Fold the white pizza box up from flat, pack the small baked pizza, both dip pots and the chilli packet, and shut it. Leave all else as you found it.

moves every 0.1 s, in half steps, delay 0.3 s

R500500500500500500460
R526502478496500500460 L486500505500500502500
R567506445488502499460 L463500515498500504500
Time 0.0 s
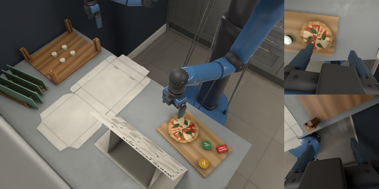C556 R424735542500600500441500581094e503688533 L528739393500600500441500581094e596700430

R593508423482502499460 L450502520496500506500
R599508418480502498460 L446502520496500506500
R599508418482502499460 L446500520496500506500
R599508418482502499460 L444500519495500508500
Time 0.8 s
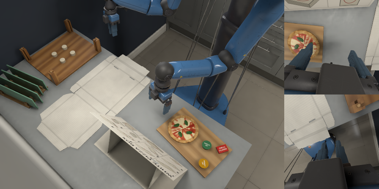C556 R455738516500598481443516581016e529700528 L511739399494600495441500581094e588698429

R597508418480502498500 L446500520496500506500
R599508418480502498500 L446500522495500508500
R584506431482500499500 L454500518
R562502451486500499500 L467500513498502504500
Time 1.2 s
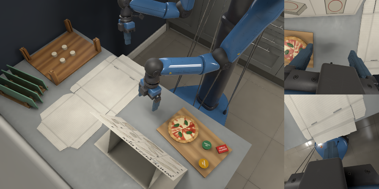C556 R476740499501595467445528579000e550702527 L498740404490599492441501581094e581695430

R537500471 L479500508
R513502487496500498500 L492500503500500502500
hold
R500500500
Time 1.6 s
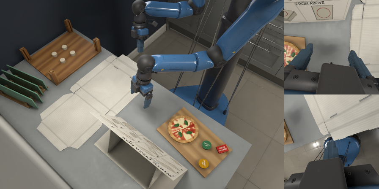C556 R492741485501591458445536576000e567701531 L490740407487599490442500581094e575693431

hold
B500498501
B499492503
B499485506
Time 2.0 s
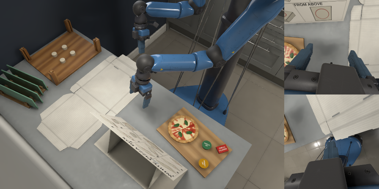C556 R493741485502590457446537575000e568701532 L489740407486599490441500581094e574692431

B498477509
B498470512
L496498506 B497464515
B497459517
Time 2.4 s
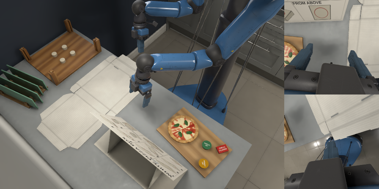C556 R491741486502590457444537574000e566701534 L488740409486599490440500580094e573692433

B497455519
B497451521
B496449521
B496447522
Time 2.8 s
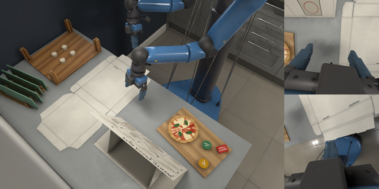C556 R482741496505590457441537572000e556701546 L483740419487599489437500577094e568692445

B497447522
B497448522
B496450521
B496453520
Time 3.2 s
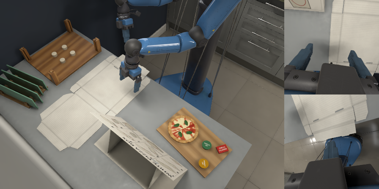C556 R470741508508590457436537567000e540701562 L476740430487599488432500573094e559692462

B497457518
B498462515
B498467513
B498474511
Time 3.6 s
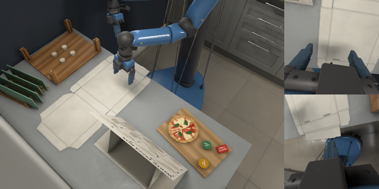C556 R458741518510590458432538563000e524701577 L468740441488599487427500568094e549692479

B498481508
B499489505
hold
R504498496
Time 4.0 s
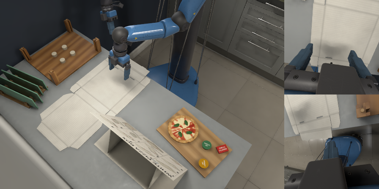C556 R449741524512590458430538561000e513701586 L463740448489599487425500566094e542692489

hold
hold
hold
hold
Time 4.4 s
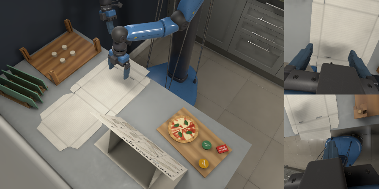C556 R449741524512590458430537560000e510701588 L463740448489599487424500565094e540692491

hold
hold
hold
hold
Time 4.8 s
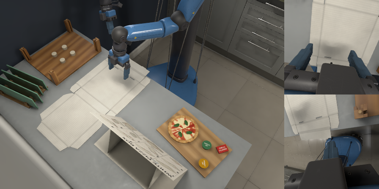C556 R449741524512590458430538560000e511701588 L463740448489599487424500565094e541692491

R500510500e500510500 L500510500e500510500
R500524502e500524500 L500524502e500524500
R500538502e500536500 L500538502e500536500
R500548500e500540500 L500548500e500540500
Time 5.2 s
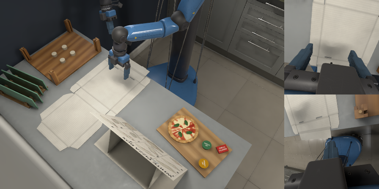C556 R449741524512590458429537560000e511701588 L463740448489599487424500565094e541692491

R500548498e500540500 L500548498e500542500
R500544498e500540500 L500542498e500540500
R500538500e500540500 L500538500e500540500
R500538502e500540500 L500538502e500540500
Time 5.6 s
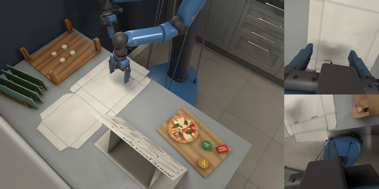C556 R449751524512590458430538560000e511708588 L463750448489599487424500565094e541699491

R500538502e500540500 L500538502e500540500
R500540500e500540500 L500538500e500540500
R500536500e500540500 L500536500e500540500
R500528500e498540500 L500528500e498540500
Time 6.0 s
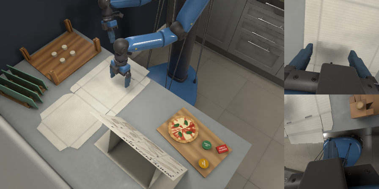C556 R449760524512590458430537560000e511717588 L463759448489599487424500565094e541708491

Re498528500 L500514500e498526500
R500502500
hold
R502502500
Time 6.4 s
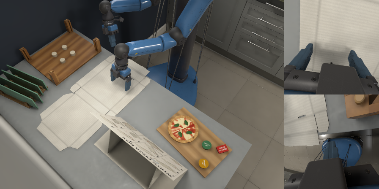C556 R449767524512590458430537560000e511726588 L463766448489599487424500565094e541717491

hold
L500502500
R500500500 L504526498
L508552497
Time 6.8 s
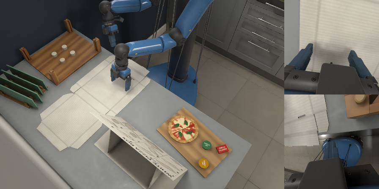C556 R449767524512590458430537560000e510727588 L463766448489599487424500565094e541718491

L508554499
L502538500
R502502498500500498500 L500520500
R502508496499498494500 L502518502
